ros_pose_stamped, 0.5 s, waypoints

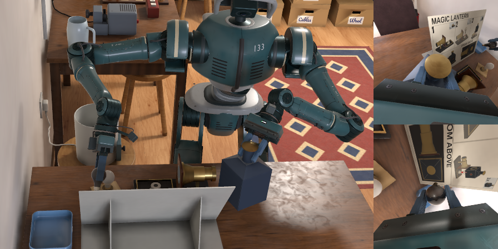R 525 -437 160, 65 -9 -75, 75 21 63, 43. L 498 4 246, 67 -49 -57, -59 -81 1, 35. Base. Camera 1919 -302 1314, -82 7 -56, 3 100 8
right_pose: {position: {x: 0.5250, y: -0.4367, z: 0.1600}, orientation: {x: 0.599, y: 0.718, z: 0.186, w: 0.301}}
right_gripper: {position: 0.0433}
left_pose: {position: {x: 0.4981, y: 0.0038, z: 0.2459}, orientation: {x: 0.842, y: -0.271, z: 0.443, w: 0.147}}
left_gripper: {position: 0.0354}
base: {forward: 0.0000, left: 0.0000, turn_left: 0.000}

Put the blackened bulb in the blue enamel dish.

right_pose: {position: {x: 0.5476, y: -0.4985, z: 0.1429}, orientation: {x: 0.775, y: 0.515, z: 0.268, w: 0.249}}
right_gripper: {position: 0.0395}
left_pose: {position: {x: 0.4978, y: 0.0040, z: 0.2467}, orientation: {x: 0.842, y: -0.271, z: 0.443, w: 0.147}}
left_gripper: {position: 0.0001}
base: {forward: 0.0000, left: 0.0001, turn_left: 0.000}
